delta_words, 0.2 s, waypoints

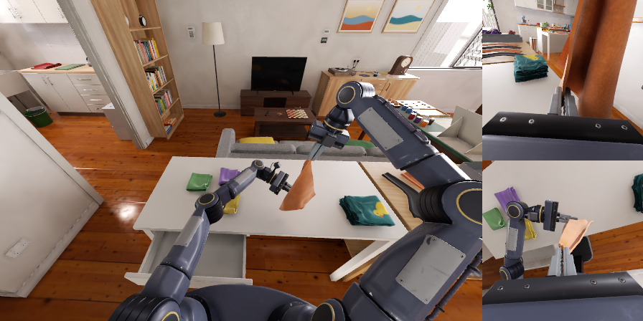R 257 374 444, -22 98 2, 93 21 -30, 2. L 262 613 458, 82 21 -53, -54 0 -84, 4. Base. Camera 1596, 0 66 75, 100 0 0

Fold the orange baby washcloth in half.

R right 0 tipaway 0 close 2 L tipaway 0 open 2 B500500500
